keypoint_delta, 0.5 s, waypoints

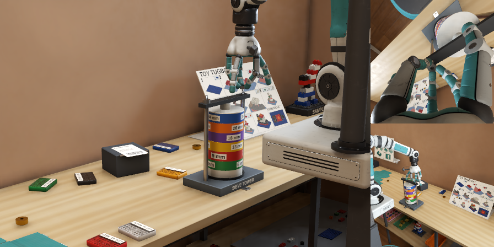R 179 348 1855, 0 100 0, -73 0 68, 16, tips 0 -14 146, 89 -29 145, 10 13 147, -11 16 146, -89 -29 145. Base. Camera 646, 0 25 97, 100 0 0

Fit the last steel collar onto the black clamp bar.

R500518500489500510511500490t500511494m493491494r507493496l500500500
